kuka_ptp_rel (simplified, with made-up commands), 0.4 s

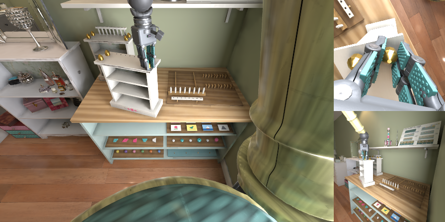R joints 163 -7 -2 107 8 -57 157, 670 -190 327, -1 0 -100, -31 95 0, 21. Torso joints 516. Base. Camera 123 -33 614, 63 -29 -73, -42 -91 0

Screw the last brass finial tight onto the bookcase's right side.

PTP_REL {A1 0.14, A2 0.17, A3 0.04, A4 0.21, A5 0.12, A6 0.38, A7 -0.08}
GRIP(32.8)
